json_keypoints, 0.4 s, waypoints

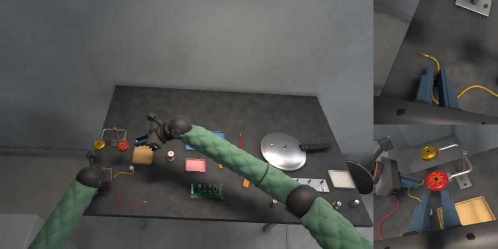R 677 545 161, -4 81 -59, 100 5 0, 18. L 587 688 16, 56 14 -82, 24 -97 0, 10. Camera 130 299 995, 63 6 -78, 16 -99 5
{"right": {"points": [682.4, 448.5, 231.3, 658.3, 544.5, 160.9, 696.2, 546.5, 160.8]}, "left": {"points": [519.5, 671.6, 113.6, 590.3, 673.8, 15.6, 583.0, 703.0, 15.6]}}

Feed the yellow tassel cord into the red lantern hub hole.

{"right": {"points": [682.6, 449.1, 231.4, 658.4, 545.0, 160.9, 696.4, 547.0, 160.8]}, "left": {"points": [519.1, 673.5, 111.7, 588.7, 680.0, 13.6, 583.6, 700.4, 13.6]}}
